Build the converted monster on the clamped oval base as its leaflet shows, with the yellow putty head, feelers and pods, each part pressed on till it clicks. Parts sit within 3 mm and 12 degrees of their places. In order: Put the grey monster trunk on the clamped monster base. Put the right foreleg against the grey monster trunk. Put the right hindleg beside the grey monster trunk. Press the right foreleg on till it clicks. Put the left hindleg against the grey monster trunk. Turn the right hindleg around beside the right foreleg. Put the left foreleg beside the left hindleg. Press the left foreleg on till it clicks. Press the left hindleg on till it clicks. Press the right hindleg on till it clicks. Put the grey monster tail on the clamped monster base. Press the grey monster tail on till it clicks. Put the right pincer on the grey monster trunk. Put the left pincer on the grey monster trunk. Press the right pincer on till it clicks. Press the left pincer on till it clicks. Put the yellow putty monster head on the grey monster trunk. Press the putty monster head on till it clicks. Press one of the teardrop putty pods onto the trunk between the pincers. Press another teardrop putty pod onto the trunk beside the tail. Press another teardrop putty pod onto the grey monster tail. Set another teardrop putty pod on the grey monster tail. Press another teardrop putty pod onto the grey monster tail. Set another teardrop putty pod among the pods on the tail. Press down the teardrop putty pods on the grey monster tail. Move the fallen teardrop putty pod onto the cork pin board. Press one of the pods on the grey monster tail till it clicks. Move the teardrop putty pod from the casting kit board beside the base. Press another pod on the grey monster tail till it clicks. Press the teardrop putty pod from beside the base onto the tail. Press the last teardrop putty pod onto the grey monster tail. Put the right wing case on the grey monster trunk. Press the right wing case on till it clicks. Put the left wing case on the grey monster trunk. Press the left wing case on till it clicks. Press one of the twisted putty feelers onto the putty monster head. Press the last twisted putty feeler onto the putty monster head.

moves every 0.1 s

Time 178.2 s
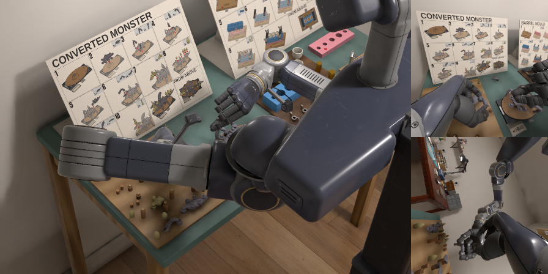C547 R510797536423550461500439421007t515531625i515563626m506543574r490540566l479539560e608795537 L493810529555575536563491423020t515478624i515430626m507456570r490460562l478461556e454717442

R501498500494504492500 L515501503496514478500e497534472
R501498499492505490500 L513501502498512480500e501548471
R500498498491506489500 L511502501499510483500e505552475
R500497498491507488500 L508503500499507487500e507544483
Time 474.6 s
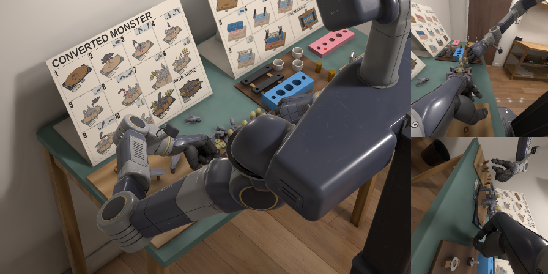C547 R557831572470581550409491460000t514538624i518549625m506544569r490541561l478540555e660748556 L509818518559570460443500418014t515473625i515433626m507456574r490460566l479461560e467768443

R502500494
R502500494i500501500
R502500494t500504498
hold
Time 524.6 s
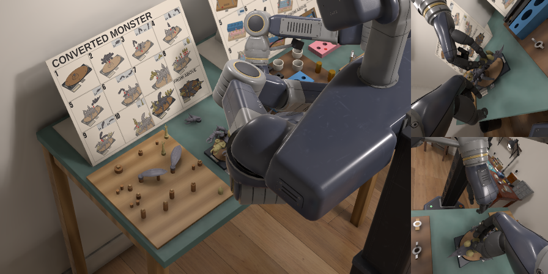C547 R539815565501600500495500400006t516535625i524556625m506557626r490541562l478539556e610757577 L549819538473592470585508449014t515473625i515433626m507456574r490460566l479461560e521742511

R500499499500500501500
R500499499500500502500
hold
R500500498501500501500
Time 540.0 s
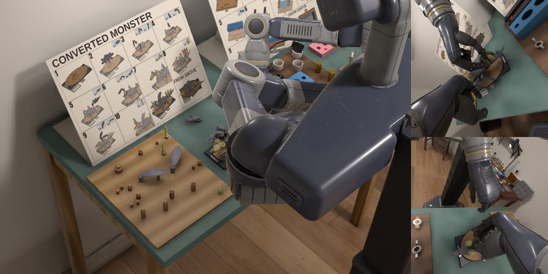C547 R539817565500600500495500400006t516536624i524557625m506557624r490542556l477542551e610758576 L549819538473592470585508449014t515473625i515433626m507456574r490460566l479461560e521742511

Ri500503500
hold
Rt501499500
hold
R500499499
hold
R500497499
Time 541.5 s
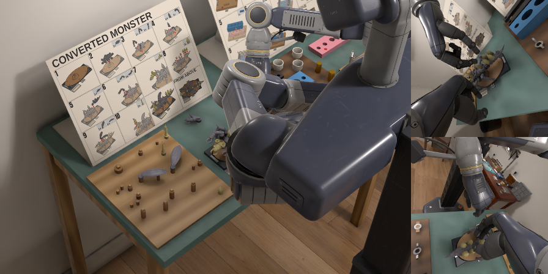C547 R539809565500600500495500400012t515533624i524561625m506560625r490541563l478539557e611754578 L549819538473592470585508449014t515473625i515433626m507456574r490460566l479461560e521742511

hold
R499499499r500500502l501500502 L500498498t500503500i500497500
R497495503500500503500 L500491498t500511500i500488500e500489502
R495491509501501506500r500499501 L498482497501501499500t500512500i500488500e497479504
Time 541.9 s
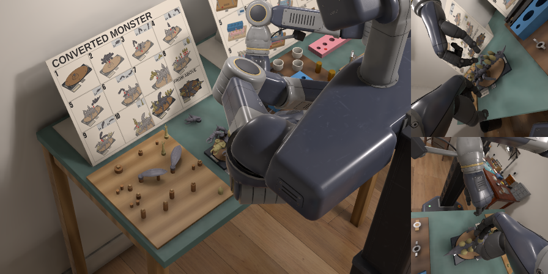C547 R538808567497600500495500400012t515533624i524561625m506560625r490541565l479540559e610754578 L549817537473592470585508448024t515479625i515426626m507456574r490460566l479461560e521740511

R490494519501503512500r500499501 L489476492502505496500e477475501
R485498527500504517500 L478476485502510492500e456476495
R482500533500505520500 L467485478504516489500e437478485
R480500536500506522500 L460494473505519487500e428481474
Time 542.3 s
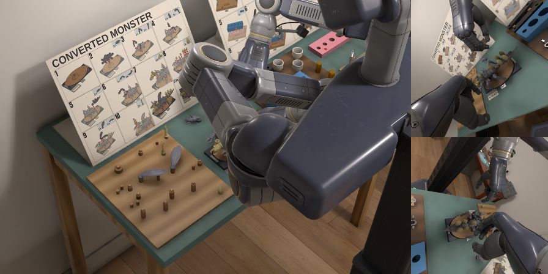C547 R530807580471596501489497401012t515533624i524561625m506560625r490540566l479540559e613756577 L538809531481596479575501434032t515486625i515421626m507456574r490460566l479461560e503729509

R479501538500506523500 L456499469506522486500e422485460
R479501538500505524500 L454499467508524487500e421482445
R482505532500504521500 L457499467509523488500e431480435
R486510525500503516500 L464499471508520490500e445477433
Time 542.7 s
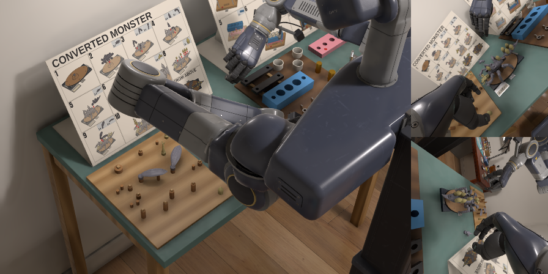C547 R521808595442582502483491402012t515533624i524561625m506560625r490540566l479540559e611761574 L520809519495600495548498412032t515486625i515421626m507456574r490460566l479461560e471721486

R493514514500502509500 L475503478505514493500e465485447
R498513505500501504500 L485507486503508496500e480496465
R500509500 L493507494502504498500e491500483
R501504499 Le497501494
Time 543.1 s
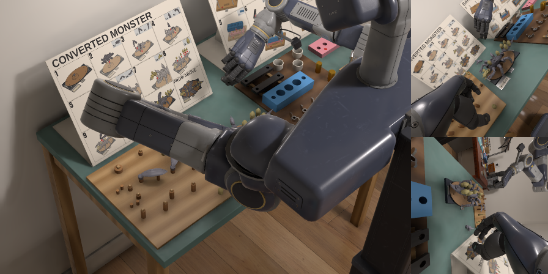C547 R519813598437578503483490402012t515533624i524561625m506560625r490540566l479540559e608764573 L514812514501600500537500407032t515486625i515421626m507456574r490460566l479461560e461718470

hold
L500500499
hold
Lt500501500i500498500m500500502
Lt500508501i502490501m499498516
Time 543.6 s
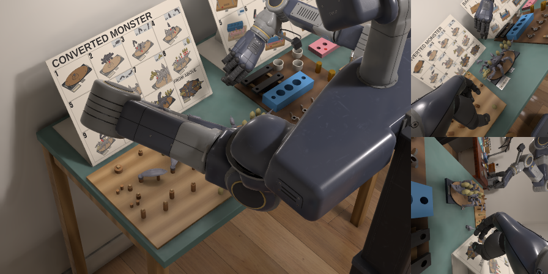C547 R519813598438578503483490402012t515533624i524561625m506560625r490540566l479540559e608764573 L514812514500600500538500407033t515486625i515420626m507457575r490460566l479461560e461718470

Lt500517500i505481500m498480539
Lt500523499i506481500m499457547
Lt500519497i507484497m501446532
Lt500511498i504491498m502457512
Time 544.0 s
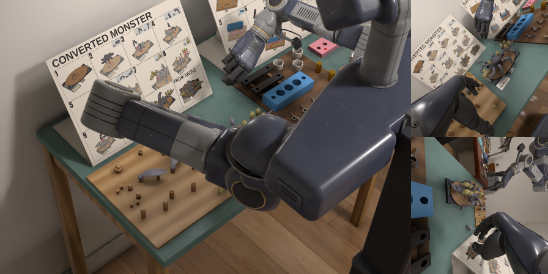C547 R519813598438578503483490402012t515533624i524561625m506560625r490540566l479540559e608764573 L514812514500600500538500407085t515508624i521399625m505418624r490460566l479461560e461718470

Lm501476501
hold
Lt500498501i500503501m500502500
Lt500490501i500514501m500512500
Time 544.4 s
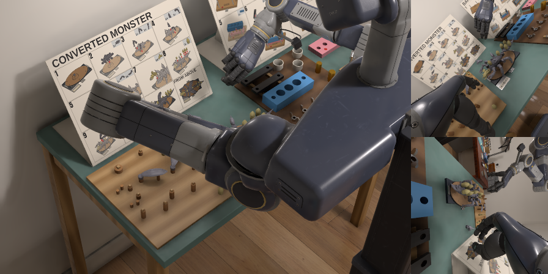C547 R519813598438578503483490402012t515533624i524561625m506560625r490540566l479540559e608764573 L514812514500600500538500407096t515511623i523396625m506397625r490460566l479461560e461718470

Lt500489501i500515501m500512500
Lt500487501i500512500m500512500
Li500511500m500512500
Li500512500m500512500
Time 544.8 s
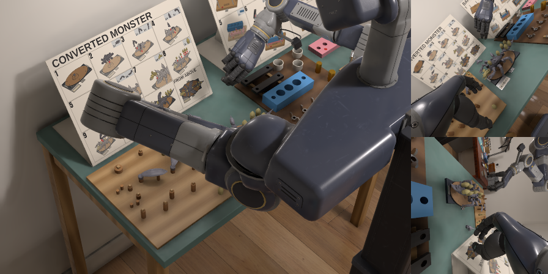C547 R519813598438578503483490402012t515533624i524561625m506560625r490540566l479540559e608764573 L514812514500600500538500407068t515496626i523414625m506414625r490460566l479461560e461718470

Lt500497498i500512500m500512500
Lt500492499i500512500m500512500
Lt500490500i500512500m500512500
Lt500488500i500512500m500512500
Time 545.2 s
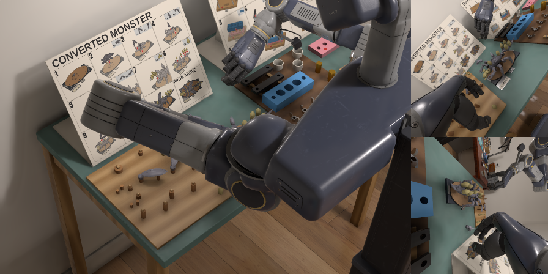C547 R519813598438578503483490402012t515533624i524561625m506560625r490540566l479540559e608764573 L514812514500600500538500407044t515488624i523430626m506429626r490460566l479461560e461718470

Lt500488500i500505500m500510500
Lt500489500i500506500m500505500
Lt500489500m500503500
Lt500491500i500502500
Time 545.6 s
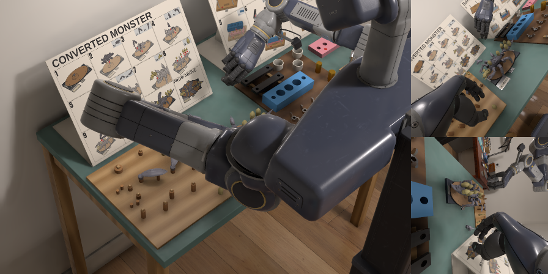C547 R519813598438578503483490402012t515533624i524561625m506560625r490540566l479540559e608764573 L514812514500600500538500407023t515475625i523437626m506437626r490460566l479461560e461718470

Lt501486497i499508498m500508497r500500499l500500499
Lt500496500i500501500m500501500r499500500l500500499
Lt501488497i500506498m500506498r500500499
Lt499503501i501497501m500496501
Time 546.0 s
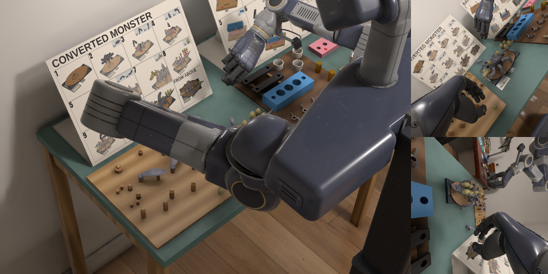C547 R519813598438578503483490402012t515533624i524561625m506560625r490540566l479540559e608764573 L514812514500600500538500407011t516466623i523441625m506440625r490460566l479461559e461718470

Lt499503501m500497501r500500501l500500501
L500500499r500500501
L500501499t500502501
hold
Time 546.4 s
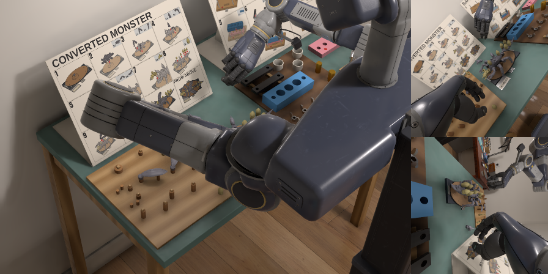C547 R519813598438578503483490402012t515533624i524561625m506560625r490540566l479540559e608764573 L514812514500600500538500407016t515469625i524438626m506438625r490460566l479461560e461719470

L501501499
L501502499
L500503499
L500503499
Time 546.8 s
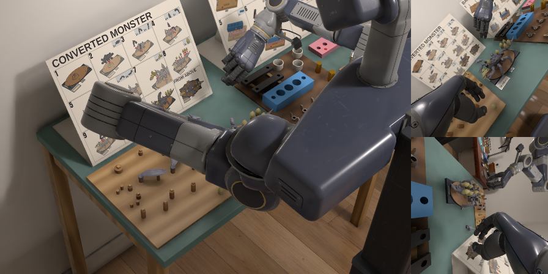C547 R519813598438578503483490402012t515533624i524561625m506560625r490540566l479540559e608764573 L514813514500600500538500407016t515469625i524438626m506438625r490460566l479461560e461720470

L500503499
L500503499
L500504499
L501504499
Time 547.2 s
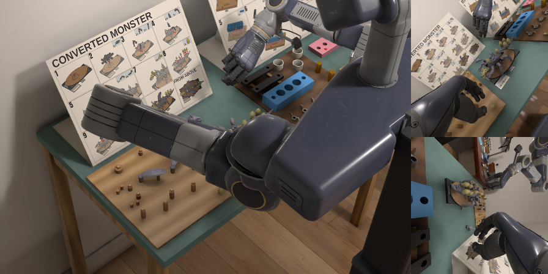C547 R519813598438578503483490402012t515533624i524561625m506560625r490540566l479540559e608764573 L514815514500600500538500407016t515469625i524438626m506438625r490460566l479461560e460721470

L501505499
L500506499
L500507499
L500508499
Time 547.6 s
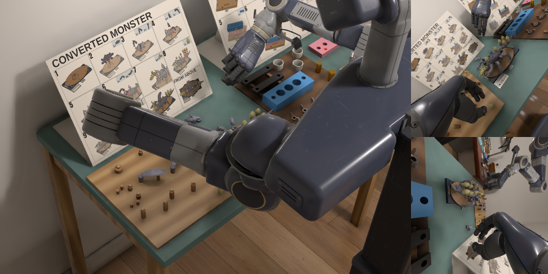C547 R519813598438578503483490402012t515533624i524561625m506560625r490540566l479540559e608764573 L514818514500600500538500407016t515469625i524438626m506438625r490460566l479461560e460724470

L501508499
L501509499e497513495
L500510499e497517492
L500511499e498515494
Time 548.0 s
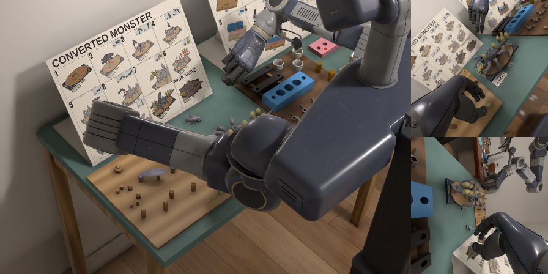C547 R519813598438578503483490402012t515533624i524561625m506560625r490540566l479540559e608764573 L514822514500600500538500407016t515469625i524438626m506438625r490460566l479461560e460730469

L500511499500501500500
L500511499
R500500499 L501510499
L501510499
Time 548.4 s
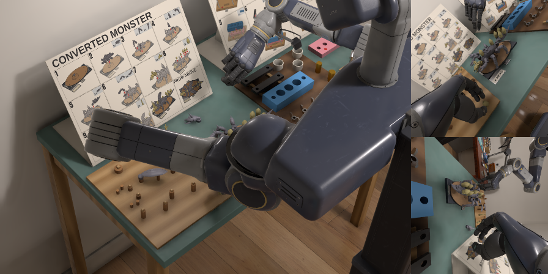C547 R519813598438578503483490402012t515533624i524561625m506560625r490540566l479540559e608763573 L514827514500600500537500407016t515469625i524438626m506438625r490460566l479461560e460734468

L500509499e500512495
L500508499e498512492
L500506499e499512492
L501503499e499508494
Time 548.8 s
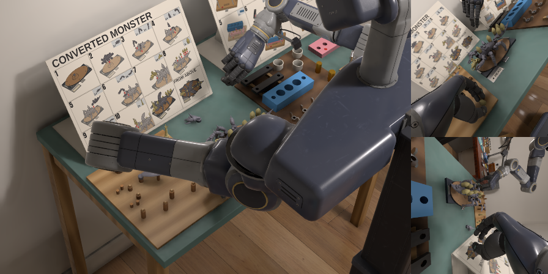C547 R519813598438578503483490402012t515533624i524561625m506560625r490540566l479540559e608764573 L514830514500600500537500407016t515469625i524438626m506438625r490460566l479461560e460740466

L500501499e500504497
hold
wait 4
L501499500
hold
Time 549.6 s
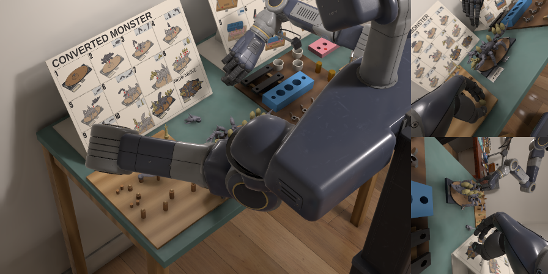C547 R519813598438578503483490402012t515533624i524561625m506560625r490540566l479540559e608764573 L514830514500600500537500407016t515469625i524438626m506438625r490460566l479461560e460741465

hold
L500500499t500497500i500502500m500502500
L500501498t500494500i500506500m500505500
Lt500494500m500505500
Lt500494500i500506500m500506500
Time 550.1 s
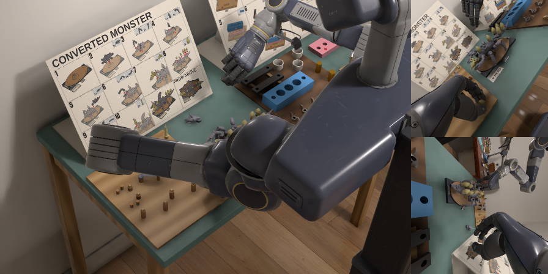C547 R519813598438578503483490402012t515533624i524561625m506560625r490540566l479540559e608764573 L514831514500600500537500407009t515465625i524442626m506441626r490460566l479461560e460741465

Lt500497499i500502499m500501499
Lt500496498i499502499m500501499r500500498l500500498
Lr500500497
Ll501500497
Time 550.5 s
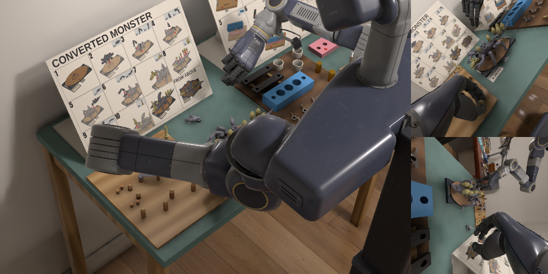C547 R519813598438578503483490402012t515533624i524561625m506560625r490540566l479540559e608764573 L514831514500600500537500407008t515464624i524443626m506441626r490460565l478461558e460741465

Lt501496499m500502499r500499498
hold
hold
hold
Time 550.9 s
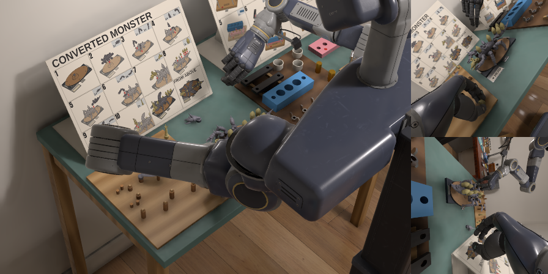C547 R519813598438578503483490402012t515533624i524561625m506560625r490540566l479540559e608764573 L514831514500600500537500407008t515464624i524443626m506442625r490459563l479461557e460741465

hold
L500496499
L500493499
L500488499
L500481499e497484500
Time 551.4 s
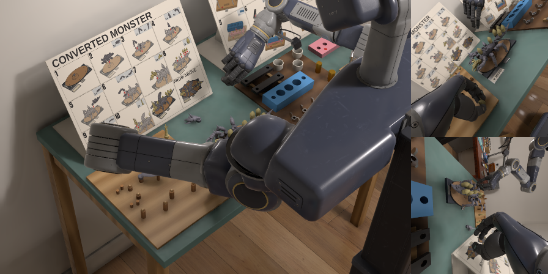C547 R519813598438578503483490402012t515533624i524561625m506560625r490540566l479540559e608764573 L514828514500600500537500407008t515464624i524443626m506442625r490459563l479461557e459739464

L500470499e496475500
L502462502e497472500
L509462516e504475513
L518468532e513481530
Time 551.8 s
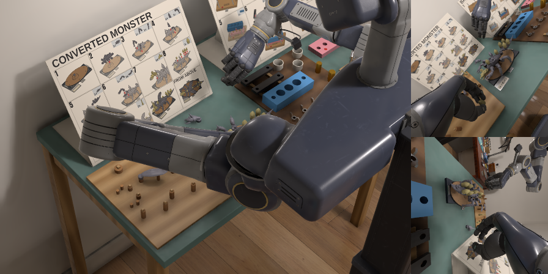C547 R519813598438578503483490402012t515533624i524561625m506560625r490540566l479540559e608764573 L515813517500600500537500407008t515464624i524443626m506442625r490459563l479461557e459728467

L526481547500500500500e522494542
L530493555501499500500e528504546
L531499558e533508545
L531499558e534508540
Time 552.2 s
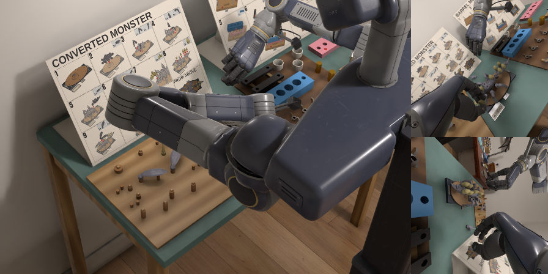C547 R519813598438578503483490402012t515533624i524561625m506560625r490540566l479540559e608764573 L527809540500600500538500407008t515464624i524443626m506442625r490459563l479461557e470728486

L531499557501500500500e536508536
L530499556e539508533
L527499552e538507528
L523501544e535509522
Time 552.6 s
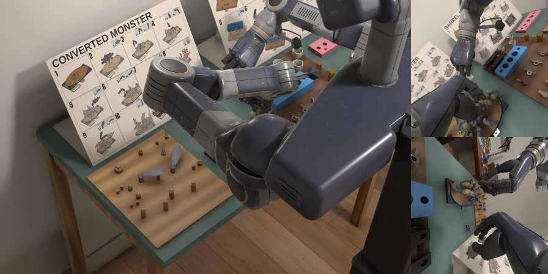C547 R519813598438578503483490402012t515533624i524561625m506560625r490540566l479540559e608764573 L540808565500600500538500407008t515464624i524443626m506442625r490459563l479461557e487731501

L514509528502500500500e524511513
L505517512e512512505
L499519502e505512501
L498514499
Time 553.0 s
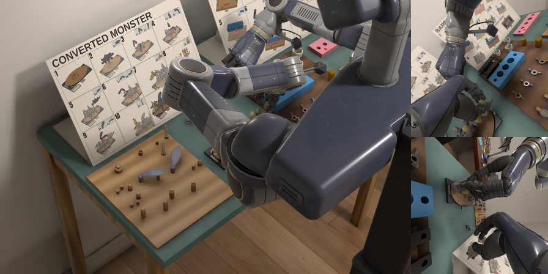C547 R519813598438578503483490402012t515533624i524561625m506560625r490540566l479540559e608764573 L544814573500600501538501407008t515464624i524443626m506442625r490459563l479461557e494735504

L499508499
hold
hold
hold
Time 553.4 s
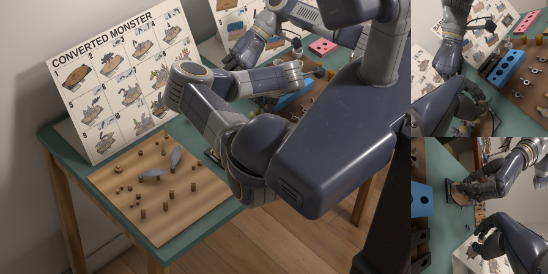C547 R519813598438578503483490402012t515533624i524561625m506560625r490540566l479540559e608763573 L544816573500600501538501407008t515464624i524443626m506442625r490459563l479461557e495737504

hold
hold
L499499498
hold
Lt499497499r500500499l500499499
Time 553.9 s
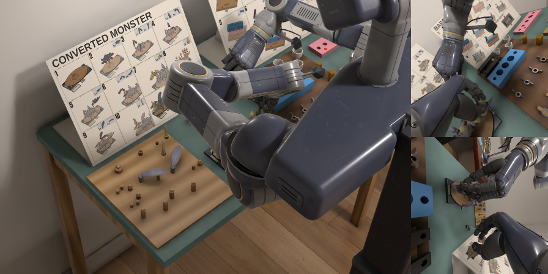C547 R519813598438578503483490402012t515533624i524561625m506560625r490540566l479540559e608763573 L544816573500600501538501407008t515464624i524443626m506442625r490459563l479461557e494737504

hold
hold
L500499499499499500500
L500500499
